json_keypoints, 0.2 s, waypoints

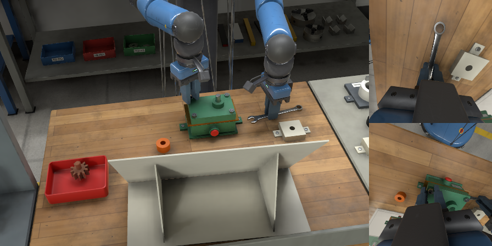R 476 -41 89, 0 0 -100, -56 83 0, 20. L 476 195 12, 1 0 -100, 97 25 1, 13. Base. Camera 1353 -45 839, -72 -1 -70, 2 100 -4
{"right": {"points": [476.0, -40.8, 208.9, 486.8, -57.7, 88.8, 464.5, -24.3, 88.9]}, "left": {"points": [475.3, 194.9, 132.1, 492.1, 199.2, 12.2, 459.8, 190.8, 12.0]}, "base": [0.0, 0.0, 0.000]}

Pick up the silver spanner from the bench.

{"right": {"points": [475.2, -40.7, 208.5, 486.6, -57.2, 88.5, 463.1, -24.6, 88.6]}, "left": {"points": [475.6, 195.0, 131.7, 486.0, 197.6, 11.8, 466.4, 192.5, 11.7]}, "base": [0.0, -0.1, 0.000]}
